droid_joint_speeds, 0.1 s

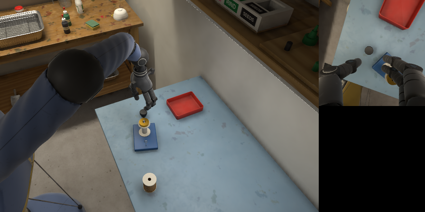R joints 131 -6 -120 93 -52 38 -114, 701 235 130, 1 1 -100, 57 -82 0, 56, tips 0 -40 176, 15 39 178, -15 38 178. Torso joints 556. Base. Camera 612 -593 1017, 14 66 -74, 98 -19 1

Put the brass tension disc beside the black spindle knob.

[0.11, 0.34, 0.00, 0.32, -0.05, -0.03, 0.05, 0.63, 0.000, 0.000, 0.000, 0.000, 0.000, 0.000, 0.000, 0.000, 0.000, 0.000, 0.000, 0.000, 0.00]
